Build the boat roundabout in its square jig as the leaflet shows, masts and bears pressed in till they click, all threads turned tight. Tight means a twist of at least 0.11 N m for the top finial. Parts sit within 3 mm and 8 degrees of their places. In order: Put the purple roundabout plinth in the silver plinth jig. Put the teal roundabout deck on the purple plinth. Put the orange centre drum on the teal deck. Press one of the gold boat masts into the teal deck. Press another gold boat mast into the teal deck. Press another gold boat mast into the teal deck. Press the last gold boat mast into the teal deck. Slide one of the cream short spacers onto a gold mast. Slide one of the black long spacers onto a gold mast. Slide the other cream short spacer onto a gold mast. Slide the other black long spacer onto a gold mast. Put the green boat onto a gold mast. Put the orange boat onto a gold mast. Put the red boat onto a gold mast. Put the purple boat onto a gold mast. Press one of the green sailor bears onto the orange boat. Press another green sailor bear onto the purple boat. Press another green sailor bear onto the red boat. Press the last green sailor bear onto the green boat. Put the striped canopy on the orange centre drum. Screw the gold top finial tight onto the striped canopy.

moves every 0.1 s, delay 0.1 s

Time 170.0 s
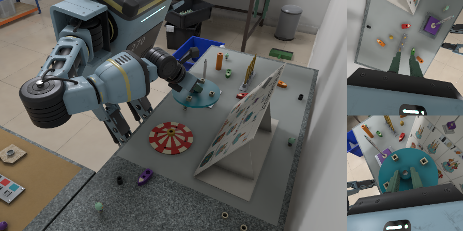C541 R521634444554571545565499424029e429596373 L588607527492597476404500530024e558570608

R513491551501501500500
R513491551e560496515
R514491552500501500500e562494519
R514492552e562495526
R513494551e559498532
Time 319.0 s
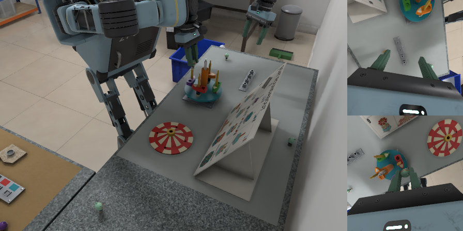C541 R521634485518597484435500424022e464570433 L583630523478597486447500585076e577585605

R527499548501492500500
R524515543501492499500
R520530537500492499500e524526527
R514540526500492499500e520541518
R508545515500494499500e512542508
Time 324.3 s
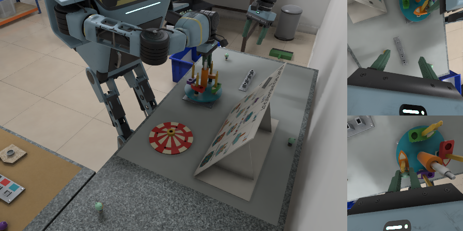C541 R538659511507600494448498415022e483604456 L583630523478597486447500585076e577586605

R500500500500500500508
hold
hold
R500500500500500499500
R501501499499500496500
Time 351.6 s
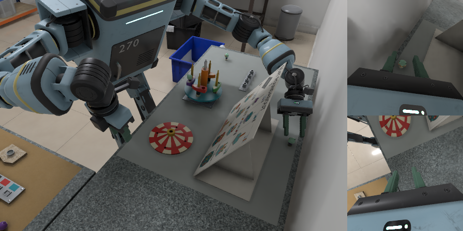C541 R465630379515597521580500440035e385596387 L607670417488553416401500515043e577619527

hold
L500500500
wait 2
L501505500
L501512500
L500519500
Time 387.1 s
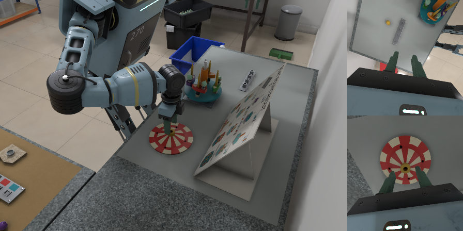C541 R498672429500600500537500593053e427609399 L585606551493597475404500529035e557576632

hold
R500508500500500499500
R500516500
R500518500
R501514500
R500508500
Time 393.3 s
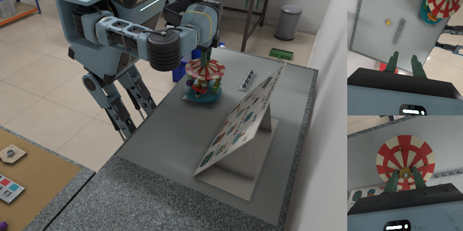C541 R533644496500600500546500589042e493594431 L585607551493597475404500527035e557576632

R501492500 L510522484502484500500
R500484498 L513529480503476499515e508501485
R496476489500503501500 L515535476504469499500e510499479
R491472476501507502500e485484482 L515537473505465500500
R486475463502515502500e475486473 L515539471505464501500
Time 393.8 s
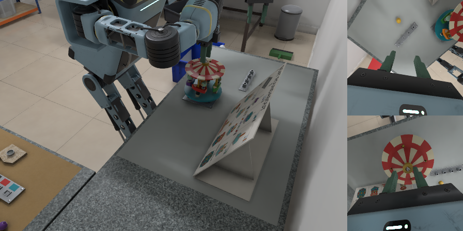C541 R532636493499600500549500587042e492591429 L591621541502598480401500487050e561577624

R483478455502522503500 L516539471505464501500
R482482452503525504500 L516541472504464502500
R482483452503525504500 L515540473504464502500
R482483452503526503500 L514540473504463502500
R482483452504526503500 L514540472503463503500
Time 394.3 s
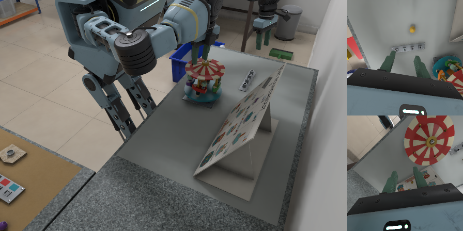C541 R523625469495600507580500560042e474586413 L600642526507599493430500428050e567581604

R482483451504525503500e456495478 L513541473502464504500
R483483451504525502500e457495482 L513541474502465504500
R483483452504526502500e457496485 L511540477501467504500
R483484452504526501500 L509537480501471503500
R484483452504526501500 L506530487500480502500
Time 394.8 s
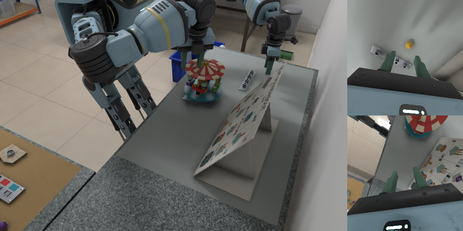C541 R514616442497598518599500516042e451584402 L606664512501600500488500401050e568593579

R484483452504525500500 L502521493500490501500
R485484455504523500500 L501510498
R486486459503520500500
R490489469502514500500
R494493480501507500500
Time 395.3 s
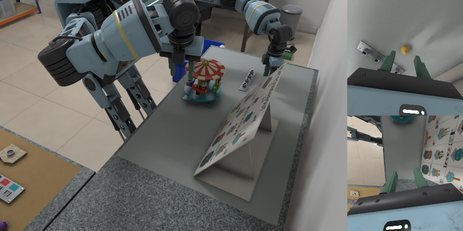C541 R506607418506597525596500474042e433585398 L607672509500600501502501400050e566600571

R497497490500502500500
hold
hold
hold
L500507500
L500514500
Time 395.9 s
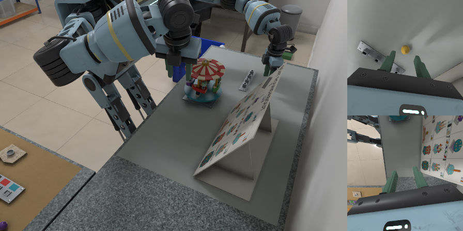C541 R504606415507597525595500470042e430585398 L607672509500600500501500400050e566599571

L500522500499500500500
L501524500499500499500
L500521500
L500514500
L500507500
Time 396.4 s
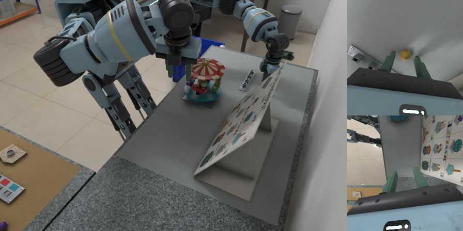C541 R504606415507597525595500470042e430585398 L608682509500600500501500400050e565605570

L500502500
hold
L500500500500500500460
L500500500500500500460
L500500500500500500460
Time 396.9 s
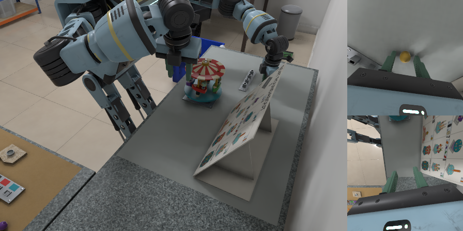C541 R504606415507597525595500470042e430585398 L608684509500600500501500400041e564606569

L500500500500500500466
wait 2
L500499500
L499492500
L497484499500499500500
L489476498500498500500
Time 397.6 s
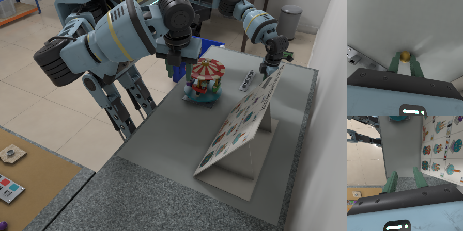C541 R505606415507597525595500470042e430585398 L607683509500600500501500400027e564606570

L479471496500495500500
L469467494500493500500
L461467493500491501500e504473514
L457468493500490501500e502472512
L455469493500490501500
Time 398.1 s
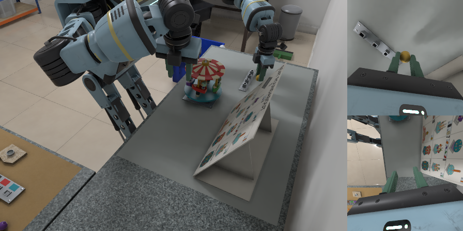C541 R504606415507597525595500470042e430585398 L595667507501600499512499401027e567594577

L455470492500490501500
L455472492500490501500
L455471491500490501500
L455471491500491500500
L455471491500491500500
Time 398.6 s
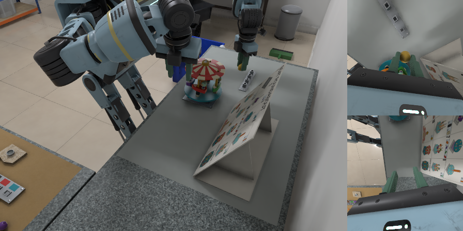C541 R504606415507597525595500470042e430585398 L570651503500600500530499405027e567583579

L455471492500490501500
L454472492500490501500
L454473492500490501500
L456477493500491500500e491480485
L460483493500493500500e491483485
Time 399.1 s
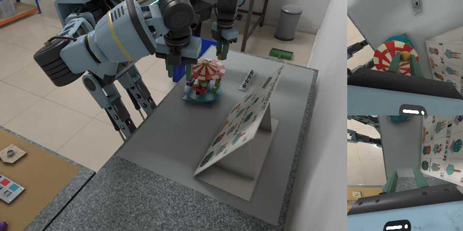C541 R504606415507597525595500470042e430585398 L546636498500600500546499411027e564572573

L471494495500495501500e494492487
L483503497e495498490
L493506499
L498502499
hold
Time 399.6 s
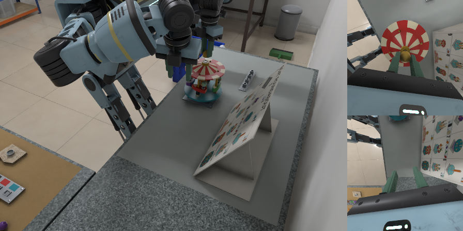C541 R504606415507597525595501470042e430585398 L532633496500600500553500415027e561568567

hold
hold
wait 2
L500504501
L500509501
L501510501
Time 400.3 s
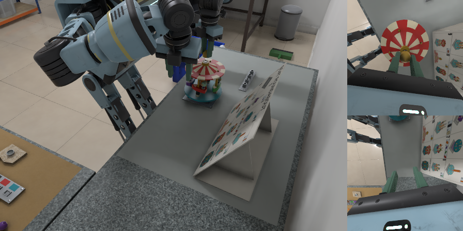C541 R504606415507597525595500470042e430585398 L532634496500600500553500415027e561568567

L501509500
L500508500
L499507500500503500500
L500504500500522500500
L500502500500542500500
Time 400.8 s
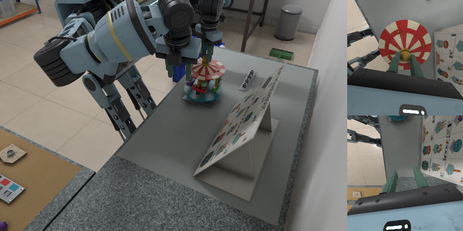C541 R504606415507597525595500470042e430585398 L533638497500600500552500414027e561570567

L500502500500551500500
L500502500500553500500
L500502500500554500500
L500502500500554500500
L500502500500553500500e502507501
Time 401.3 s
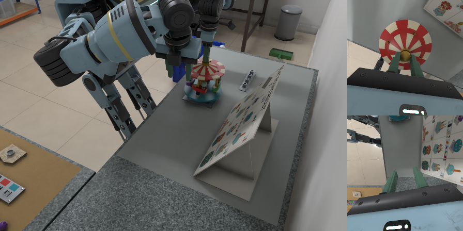C541 R504606415507597525595500470042e430585398 L533638496500600500467500406027e563575567

L500502500500553500500
L500502500500554500500
L500502500500554500500
L500502500500554500500e501506500
L500502500500554500500
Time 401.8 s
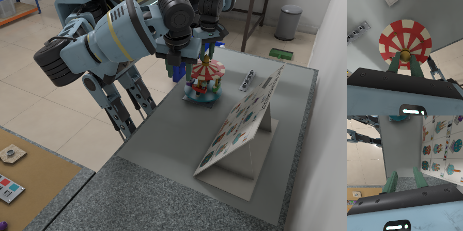C541 R504606415507597525595500470042e430585398 L533638496500600500403500474027e563579567

L500502500500553500500
L500502500500553500500
L500502500500554500500
L500502500500554500500
L500502500500554500500e501503501
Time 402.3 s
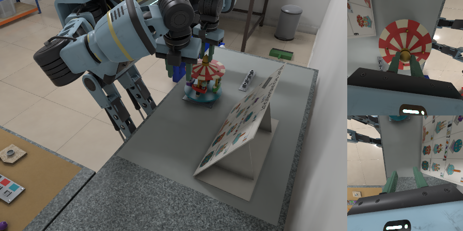C541 R504606415507597525595500470042e430585398 L533638496500600500425500566027e564582567

L500502500500554500500
L500502500500553500500
L500502500500553500500
L500502500500554500500
L500502500500554500500
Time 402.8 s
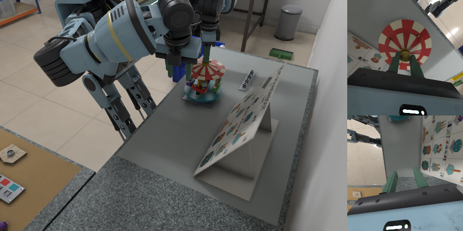C541 R504606415507597525595500470042e430585398 L532638496500600500513500599027e564584567

L500502500500554500500
L500502500500553500500e500502500
L500502500500553500500
L500502500500554500500
L500502500500554500500
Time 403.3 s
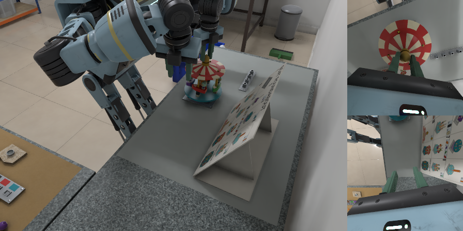C541 R504606415507597525595500470042e430585398 L533638497500600500590500544027e564586567

L500502500500550500500
L500502500500532500500
hold
hold
hold
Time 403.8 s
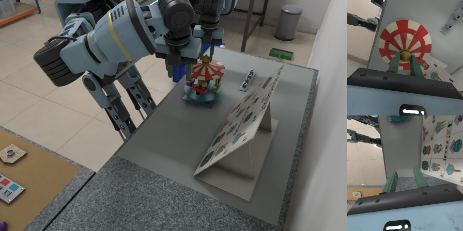C541 R504606415507597525595500470042e430585398 L533638497500600500598500479027e564588567

L500502500500501500510
L500501500500501500509
hold
L500500499500496500500
L500501500500477500500
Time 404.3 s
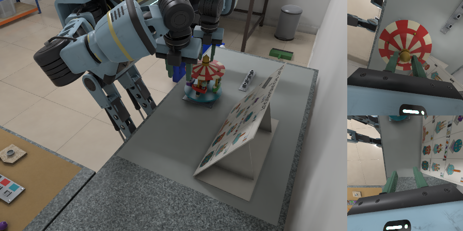C541 R504606415507597525595500470042e430585398 L533639497500600500597500478036e564588567

L500501500500457500500e500495501
L500500500500447500500
L500499500500445500500
L500500500500445500500
L500500500500445500500
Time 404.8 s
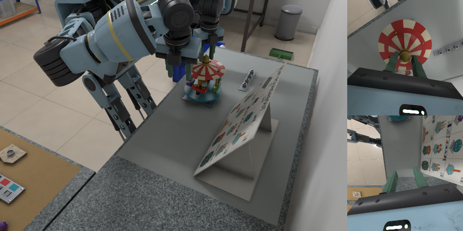C541 R504606415507597525595500470042e430585398 L533639496500600500587500549036e564587567

L500500500500444500500e500494501
L500500500500444500500
L500500500500445500500
L500500500500445500500
L500500500500445500500e499493500
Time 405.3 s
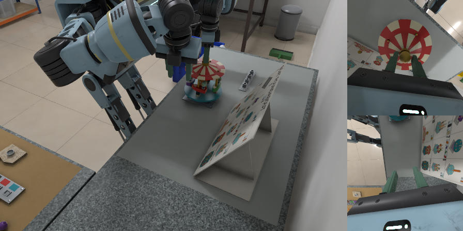C541 R504606415507597525595500470042e430585398 L533639496500600500503500600036e564585567

L500500500499445500500
L500500500499445500500
L500501500500445500500
L500500500500445500500e499493500
L500500500500445500500
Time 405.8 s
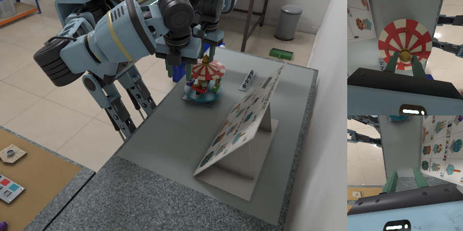C541 R504606415507597525595500470042e430585398 L533639496500600500417500555036e564582567

L500500500500445500500
L500500500500445501500e499492501
L500500500499444500500
L500499500500444500500
L500500500500445500500
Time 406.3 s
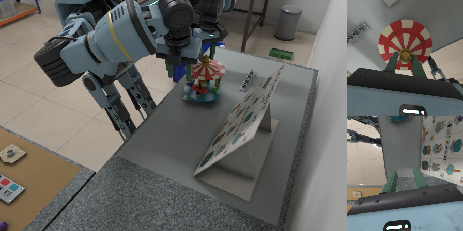C541 R504606415507597525595500470042e430585398 L533639496500600500410500457036e563578567

L500500500500445500500
L500500500500445500500
L500500500500445500500e498491500
Re498498500 L500500500500445500500
L500500500500445500500
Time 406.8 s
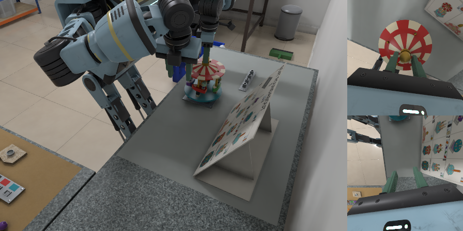C541 R504606415507597525595500470042e430585398 L533639496500600500490500401036e562575567

L500500500500445500500
L500500500499449501500e497490500
L500500500500467500500
L500500500500488500500
hold
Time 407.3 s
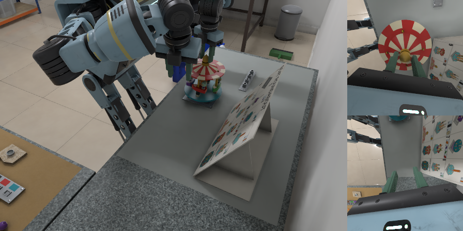C541 R505606415507597525595500470042e430584398 L533639496500600500571500429036e561570567

hold
L500500500500500500500
L500500500500500500464
hold
hold
hold
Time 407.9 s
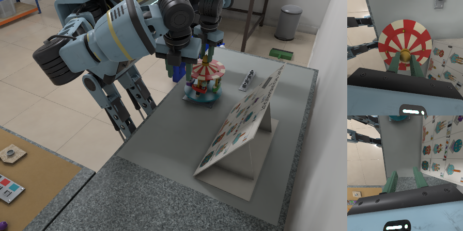C541 R504606415507597525595500470042e430584398 L533639496500600500572500430026e561570567

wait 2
L500500500500523500500
L500500500500545500500
L500500500500554500500
L500500500500555500500
L500500500500556500500
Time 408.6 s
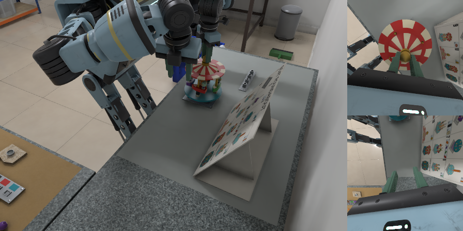C541 R504606415507597525595500470042e430584398 L533639496500600500527500404026e562573567

L500500500500556499500
L500500500500555499500e501504500
L500500500500555500500
L500500500500555500500
L500500500500556500500
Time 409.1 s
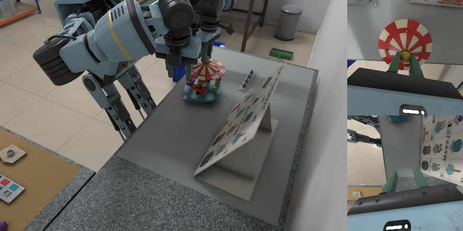C541 R504606415507597525595500470042e430584398 L533639496500600500432500427026e563577567

L500500500500556500500
L500500500500555499500
L500500500500555499500e500503499
L500500500500555500500
L500500500500555500500
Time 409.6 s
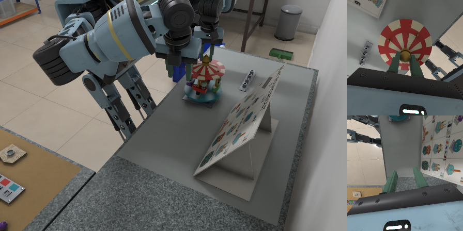C541 R504606415507597525595500470042e430584398 L533639497500600500402500521026e564581567

L500500500500556499500
L500500500500556499500
L500500500500555500500
L500500499500555500500e500502499
L500500500500556500500
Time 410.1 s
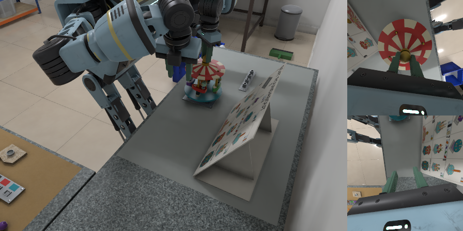C541 R504606415507597525595500470042e430584398 L533639497500600500467500594026e564584567

L500500500499556500500
L500500500499555500500
L499500500500555500500
L499500500500555500500
L500500500500556500500e500502500
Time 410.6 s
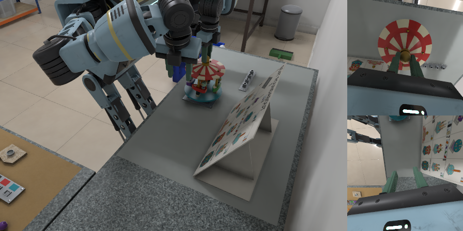C541 R504606415507597525595500470042e430584398 L533639496500600500564500577026e564586567

L500500500500556500500
L500500500500555500500
L500500500500551500500
L500500500500533500500
L500500500500512500510
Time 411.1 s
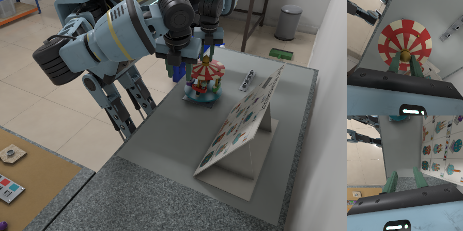C541 R504606415507597525595500470042e430584398 L533639496500600500599500488026e564588567

L500500500500502500500
hold
hold
hold
hold
L500500500500477500500
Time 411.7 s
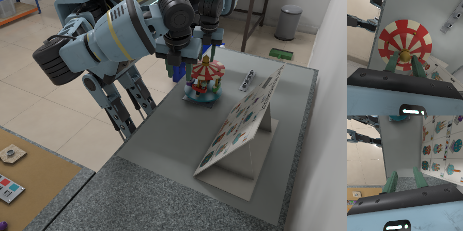C541 R504606415507597525595500470042e430584398 L533639496500600500597500477036e564589567

L500500500500454500500e500495501
L500500500500445500500
L500500500500445500500
L499501500500445500500
L500500500499445500500e500494501
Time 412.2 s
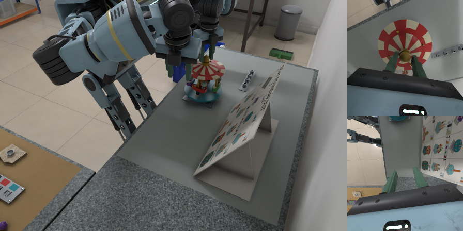C541 R504606415507597525595500470042e430584398 L533639496500600500582500557036e564587567

L500500500499445500500
L500499500500444500500
L500499500500444501500
L500500500500445501500e500494502
L500500500500445500500
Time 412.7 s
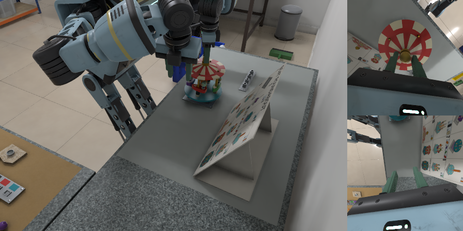C541 R504606415507597525595500470042e430584398 L533639496500600500494500600036e564585567

L500500500500444500500
L500500500500445500500
L500500500500445500500
L500500500500445500500e499492500
L500500500500444500500
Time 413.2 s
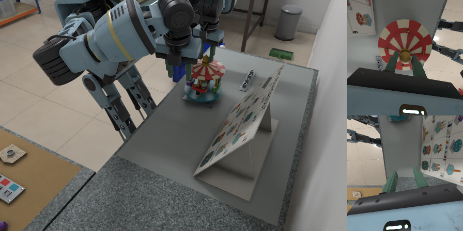C541 R504606415507597525595500470042e430584398 L533639496500600500412500547036e564582567

L499499500499444500500
L499500500499445500500
L500500500500445500500
L501500500500445500500e498492499
L500499500500444500500
